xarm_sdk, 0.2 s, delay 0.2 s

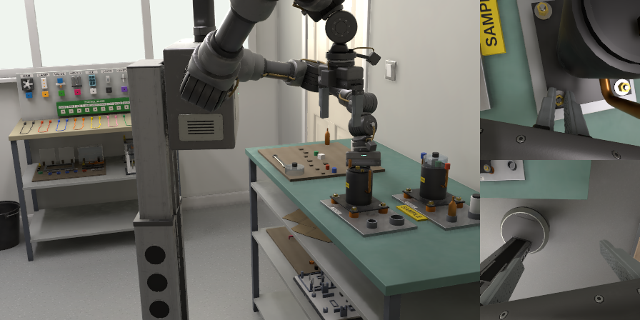R 389 -301 392, 0 0 -100, 50 -87 0, 110. L 539 169 51, -2 -35 -94, -100 7 0, 13. Base. Camera 203 -1598 666, -4 96 -28, 100 3 -3
right.set_servo_cartesian([388.7, -301.3, 392.1, 179.9, -0.1, 29.8])
right.set_gripper_position(850)
left.set_servo_cartesian([538.9, 168.7, 50.6, -180.0, -20.3, -94.1])
left.set_gripper_position(100)
base.move(0.0, 0.0, 0.0)

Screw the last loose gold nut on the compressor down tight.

right.set_servo_cartesian([389.0, -301.4, 391.9, 179.9, -0.1, 29.8])
left.set_servo_cartesian([537.1, 170.1, 49.4, -179.6, -20.0, -142.0])
left.set_gripper_position(76)
base.move(-0.1, 0.0, 0.0)
